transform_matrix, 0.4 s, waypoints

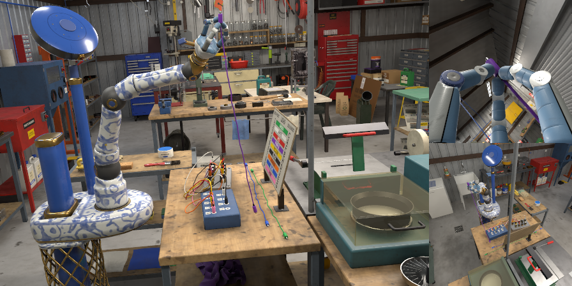R 565 -303 1696, 42 -66 63, 43 -46 -77, 8, tips 0 -18 147, 9 1 143, -9 1 143. Base. Camera 471 -1662 1685, 3 96 -27, 100 -6 -7
matrix: -0.800 0.433 0.417 0.565 -0.593 -0.462 -0.659 -0.303 -0.092 -0.774 0.626 1.696; gripper: 0.008; thumb: 0.000 -0.018 0.147; index: 0.009 0.001 0.143; middle: -0.009 0.001 0.143
base: 0.000 0.000 0.000

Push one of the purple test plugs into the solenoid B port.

matrix: -0.888 0.393 0.238 0.446 -0.416 -0.470 -0.778 -0.308 -0.195 -0.790 0.581 1.692; thumb: 0.000 -0.017 0.147; index: -0.008 -0.003 0.132; middle: 0.009 -0.003 0.132
